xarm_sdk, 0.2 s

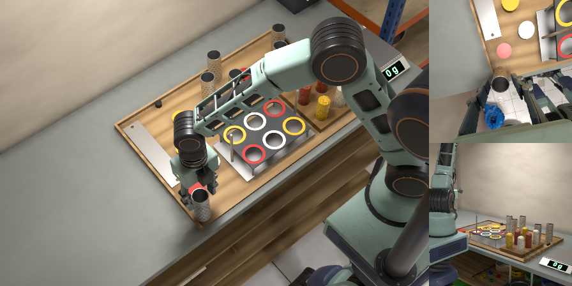R 361 336 119, 0 -1 -100, -1 -100 1, 59. Base. Camera -191 656 1286, 46 -32 -83, -62 -78 -5
arm.set_servo_cartesian([361.3, 336.4, 119.1, 179.6, 0.2, -0.7])
arm.set_gripper_position(363)
base.move(0.0, 0.0, 0.0)

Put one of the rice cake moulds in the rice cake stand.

arm.set_servo_cartesian([361.4, 336.5, 119.9, 179.6, 0.2, -0.7])
arm.set_gripper_position(220)
base.move(-0.1, 0.1, 0.0)
